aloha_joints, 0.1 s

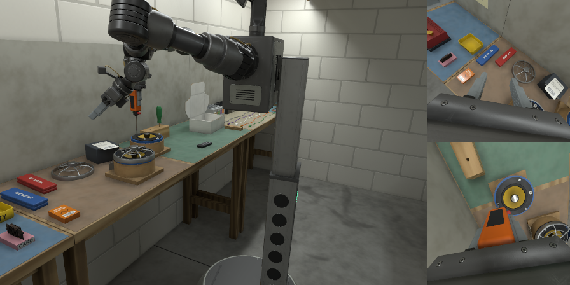R joints 104 -10 -130 41 -71 41 67, 662 -73 257, -1 0 -100, -97 26 1, 42. L joints 121 58 -125 135 -76 -39 5, 513 422 303, 66 24 -71, 34 -94 0, 50. Torso joints 868. Base. Camera -191 1304 531, 29 -91 -29, -95 -31 3
[2.114, 1.006, -2.188, 2.364, -1.329, -0.685, 0.085, 0.45, 1.811, -0.173, -2.272, 0.707, -1.244, 0.718, 1.175, 0.38, 0.868, 0.000, 0.000, 0.000]

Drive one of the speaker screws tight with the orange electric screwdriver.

[2.114, 1.007, -2.188, 2.366, -1.329, -0.686, 0.086, 0.45, 1.792, -0.167, -2.261, 0.712, -1.235, 0.692, 1.182, 0.27, 0.869, 0.000, 0.000, 0.000]
